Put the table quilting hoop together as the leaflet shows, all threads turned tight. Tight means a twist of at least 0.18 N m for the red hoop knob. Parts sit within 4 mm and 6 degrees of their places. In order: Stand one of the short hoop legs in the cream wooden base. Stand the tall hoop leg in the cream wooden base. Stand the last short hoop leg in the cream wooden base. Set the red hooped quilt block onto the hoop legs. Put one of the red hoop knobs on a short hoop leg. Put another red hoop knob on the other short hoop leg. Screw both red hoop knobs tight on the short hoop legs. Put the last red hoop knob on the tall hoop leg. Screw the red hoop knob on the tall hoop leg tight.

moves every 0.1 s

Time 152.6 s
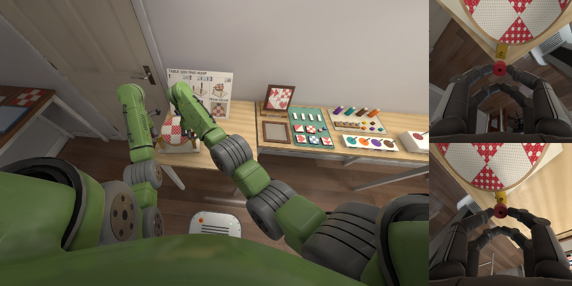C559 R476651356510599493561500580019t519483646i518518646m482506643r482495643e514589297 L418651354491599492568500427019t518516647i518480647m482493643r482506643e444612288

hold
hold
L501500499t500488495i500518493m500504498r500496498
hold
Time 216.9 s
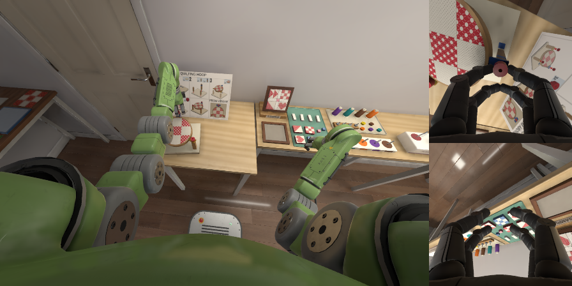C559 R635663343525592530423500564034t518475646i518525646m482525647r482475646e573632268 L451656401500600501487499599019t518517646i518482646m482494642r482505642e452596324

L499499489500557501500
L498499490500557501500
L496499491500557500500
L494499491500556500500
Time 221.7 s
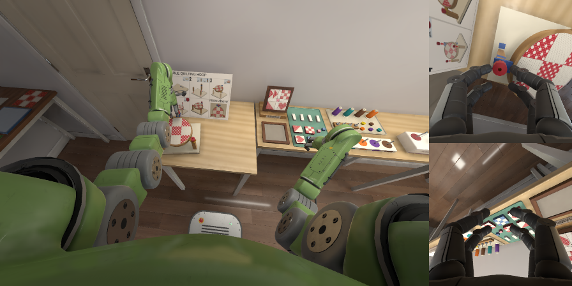C559 R635663343525592530423500564034t518475646i518525646m482525647r482475646e574632268 L442655399497600499533500406030t518523647i518477647m482477646r482523646e449602323

L502501494498464504500
L501500497499485502500
hold
hold
L499499498500500500500
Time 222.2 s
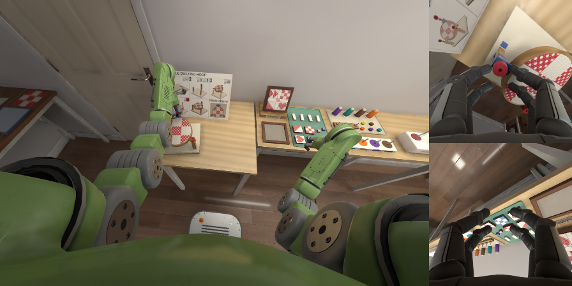C559 R635663343525592530423500564034t518475646i518525646m482525647r482475646e573632268 L443655398495600497554500416030t518523647i518477647m482477646r482523646e450602323

hold
Lt500497500i500503500m500503500r500498500
L499500499502500497500t500495500i500505500m500505500r500495500
L499500499504501494500t500495500i500505500
L498500498t500495500i500505500m500505500r500495500
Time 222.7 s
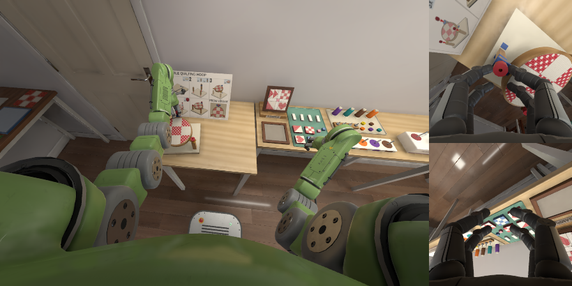C559 R635663343525592530423500564034t518475646i518525646m482525647r482475646e573632268 L442656398499600499553500415023t518519647i518480647m482481647r482520646e449603322

L498500499501502498500t500499500i500502500m500501500r500499500
L499500499500506500500t500485494i500522491m500520492r500480492
L499500500500513500500t500472485i500539477m500536479r500464479
L498500503500529500500t500469482i500543472m500538475r500462475
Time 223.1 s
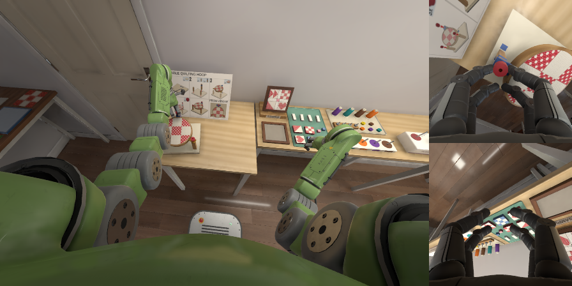C559 R635663343525592530423500564034t518475646i518525646m482525647r482475646e573632268 L442656399500600500545500411019t518517646i518482646m482495642r482506641e448603322

L498499506500546500500t500473486i500538478m500523486r500477486
L499499507501555500500t500474488i500536481m500521489r500479489
L500499508501557500500t500475489i500535482m500520490r500481490
L502499507501556500500t500476489i500534483m500519490r500482490
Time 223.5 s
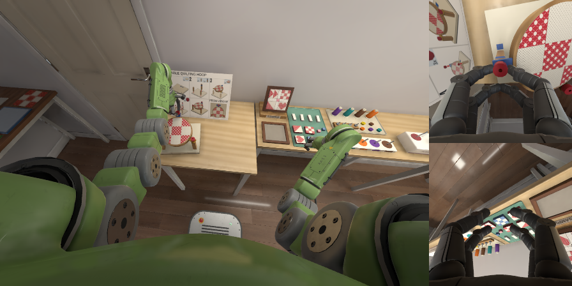C559 R635663343525592530423500564034t518475646i518525646m482525647r482475646e574632268 L442656402501600500475500403018t519517646i518482646m482495642r482505642e448599325

L504499506500557501500t500478490i500531485m500516491r500484491
L506499505500557501500t500481491i500528487m500513493r500487493
L507499504501557500500t500483493i500525489m500511495r500489495
L508499502501556500500t500484493i500524490m500509495r500491496
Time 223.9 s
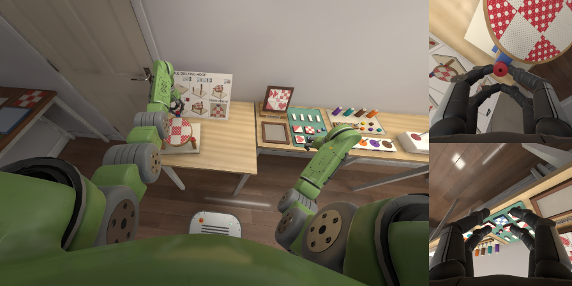C559 R635663343525592530423500564034t518475646i518525646m482525647r482475646e573632268 L444656405500600500412500452019t519517646i518482646m482495642r482506642e449594327

L508499501501556500500t500484494i500523491m500508496r500492496
L508499499500556500500t500485494i500522491r500492496
L508499497500557500500i500521492m500507497r500493497
L508500495501557501500t499486495m500506497
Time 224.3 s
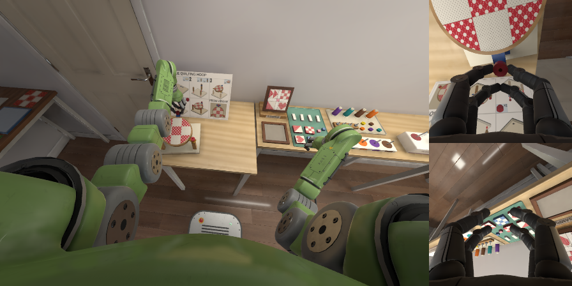C559 R635663343525592530423500564034t518475646i518525646m482525647r482475646e573632268 L448656405500600500405500531019t519517646i518482647m482495642r482506642e450592328

L507500494501557501500i500520492r500494497
L506499492500557500500t499487495m500505497
L504500491500557500500t500487495i500519493m500505498r500495498
L503500491500557500500t500488496i500517494m500504499r500497499
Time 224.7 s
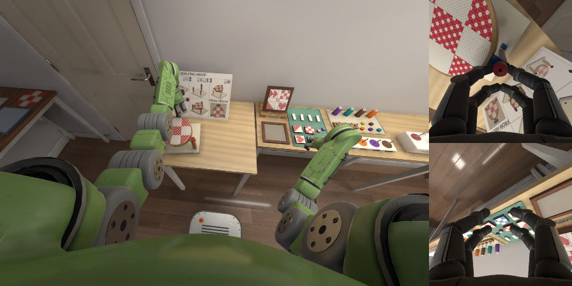C559 R635663343525592530423500564034t518475646i518525646m482525647r482475646e573632268 L450656403500600500457500590019t518517647i518482647m482494642r482506642e452595325

L501499490500557500500m500503499
L499500490500557500500t500489496i500516494r500498499
L498500490501557500500t500490496i500515495m500501499r500499499
L496500490501557500500t500492497i500513496m500499500r500501500
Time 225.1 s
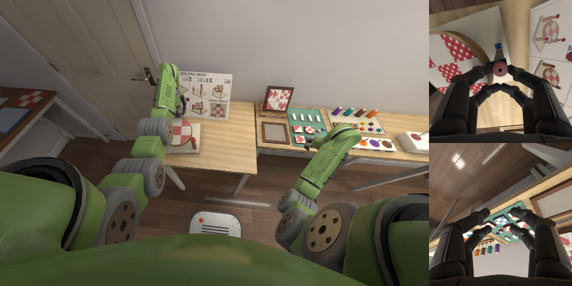C559 R635663343525592530423500564034t518475646i518525646m482525647r482475646e573632268 L450656399500600500536499593020t518517647i518481647m482494643r482507643e452597322

L494500491500557501500i500512496
L493500493500557501500
L492500494500557500500t500490496i500514495m500502499r500498499
L491500496500557500500t500489496i500516494m500503499r500497499
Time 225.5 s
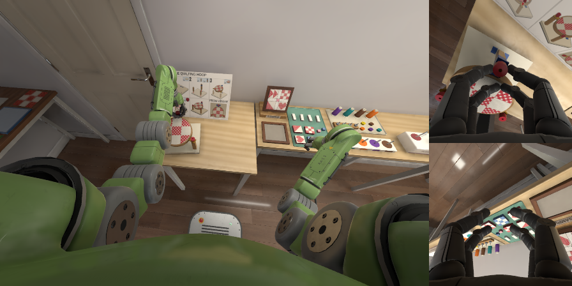C559 R635663343525592530423500564034t518475646i518525646m482525647r482475646e573632268 L448656397500600501593500538020t518517647i518481647m482493643r482508643e451596319

L491500498500557500500i500517494m500504499r500496499
L491500500500556500500t500488496i500518494m500504499
L492499501500553500500t500489496i500517494
L494499501500535500500i500516495m500502499r500498499
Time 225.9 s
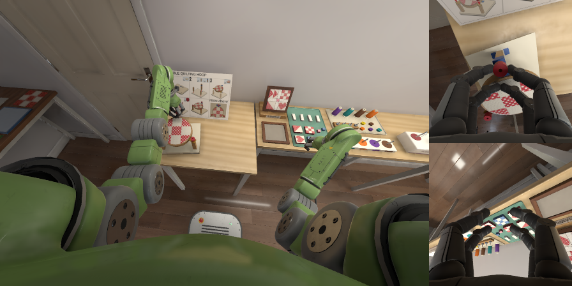C559 R635663344525592530423500564034t518475646i518525646m482525647r482475646e573632268 L445656397500600500592500460020t519517647i518482647m482494643r482507643e449593319

Lt500490496i501514495m500501499r500499499
Lt500491497i501512496m500499500r500501500
Lt500492497i501511496m500498500
L500500498500500501500t500494498i500509497m500499500
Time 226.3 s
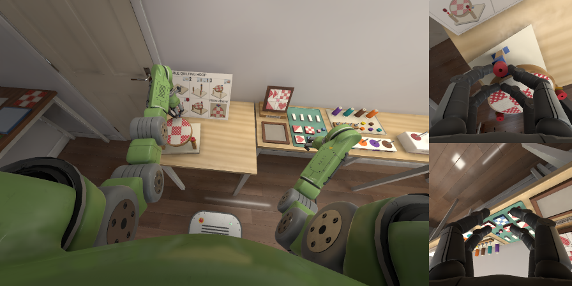C559 R635663343525592530423500564034t518475646i518525646m482525647r482475646e573632268 L444656397500600500586500449020t519518647i518481647m482492643r482508643e449592320

L500499499497500502500t500498499i500503499m500501500
L501498500494499503500t500501500i500499500m500501500
L501498500497498502500t500501500m500499500r500501500
L500498498501497500500t500502500i500498500m500498500r500502500
